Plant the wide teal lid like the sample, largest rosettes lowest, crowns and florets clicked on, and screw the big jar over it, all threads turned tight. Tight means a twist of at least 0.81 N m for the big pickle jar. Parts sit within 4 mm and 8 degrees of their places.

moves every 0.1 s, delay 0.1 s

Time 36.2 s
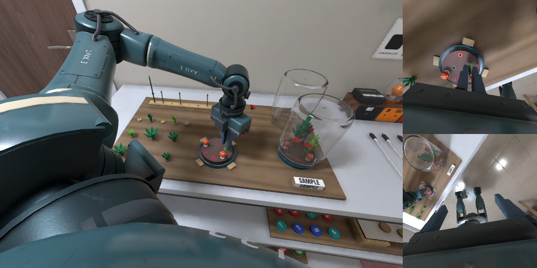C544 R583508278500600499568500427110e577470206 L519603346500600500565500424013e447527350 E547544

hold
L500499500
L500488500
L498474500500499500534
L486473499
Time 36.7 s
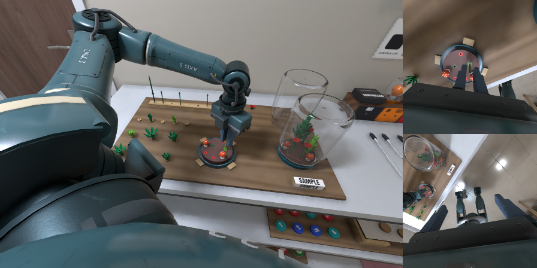C544 R583508278500600499568500427110e577470206 L519599346500600500565500424016e447526349 E547544

L470480497
L460489496500499500500
L456496496
L455501497500499500500
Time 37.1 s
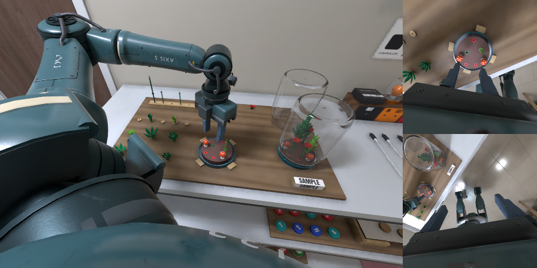C544 R583508278500600499568500427110e577470206 L506592344500600500567500425049e433528345 E547544

L455503496499499500500
L456504496
L456506496500499501500
L456507497e465531462
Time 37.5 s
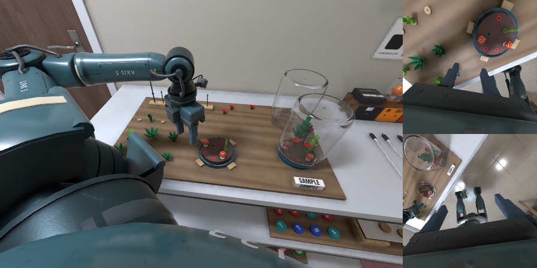C544 R583508278500600499568500427110e577470206 L486593343501600500568499426050e413539333 E547544

L456508497500499500500e469533457
L457510497500498500500
L457511496e475516453
L459513496e478509454
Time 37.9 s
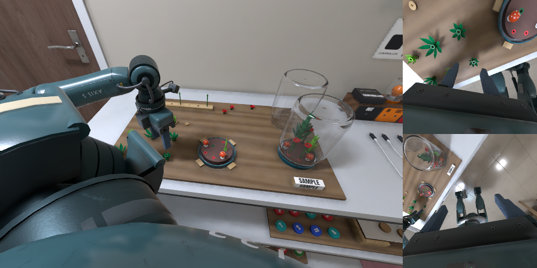C544 R583508278500600499568500427110e577470206 L466597341501600500569499428050e399553315 E547544

L462514497500499500500
L473514499
L485512500
L494507500
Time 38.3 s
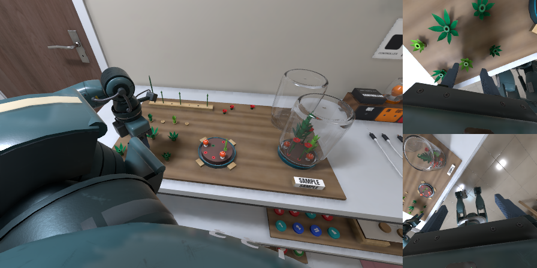C544 R583508278500600499568500427110e577470206 L451603340501600500570499429050e391556295 E547544

hold
hold
L497501501
L495502502500499501500
L497504501
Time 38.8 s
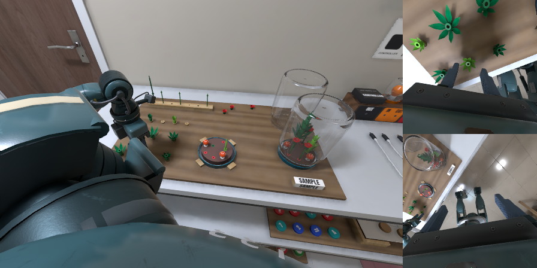C544 R583508278500600499568500427110e577470206 L450604340500600500570500428050e390556294 E547544

L499506500
L500508500
L500509501e500504498
L500507501
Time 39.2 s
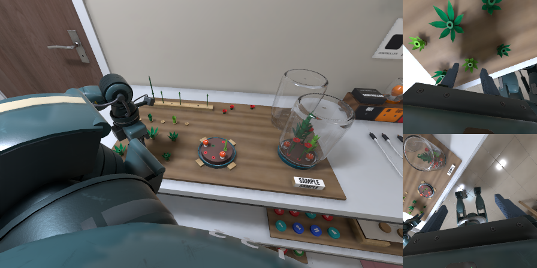C544 R583508278500600499568500427110e577470206 L449607340499600500571500429050e390555294 E547544

L500504500
hold
hold
L501500500500500499488
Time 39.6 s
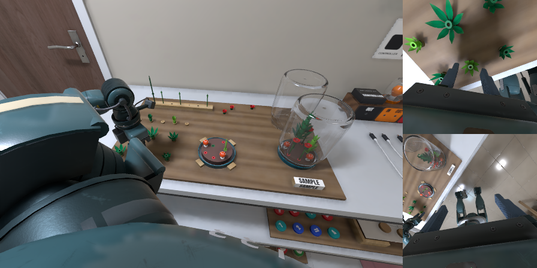C544 R583508278500600499568500427110e577470206 L449609341499600500571500429050e390557294 E547544

hold
hold
hold
L500500500500500500497
